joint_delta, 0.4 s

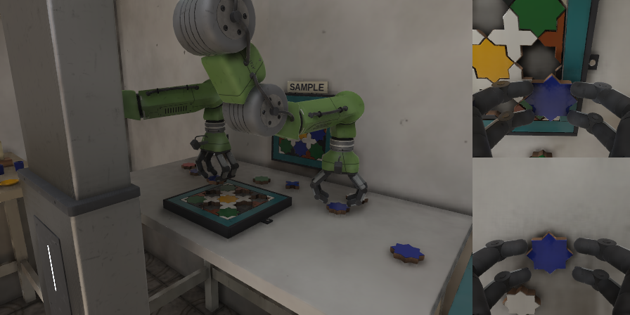R joints 7 -7 28 72 143 113 23, 454 -247 25, 0 0 -100, -39 92 0, 47, tips 18 -31 130, 18 31 130, -18 31 131, -18 -31 131. L joints -28 -37 41 91 39 -117 -23, 310 77 57, 1 1 -100, 0 100 1, 37, tips 18 27 130, 18 -26 130, -18 -26 130, -18 26 130. Torso joints 847. Base. Camera -309 -590 362, 70 66 -25, 68 -73 -1

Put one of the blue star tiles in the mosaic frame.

R499499499502501497504501t500501500i500500500m500500500r500500500 L433474487508483542544485t500491496i500515494m500515493r500484493 B500500500
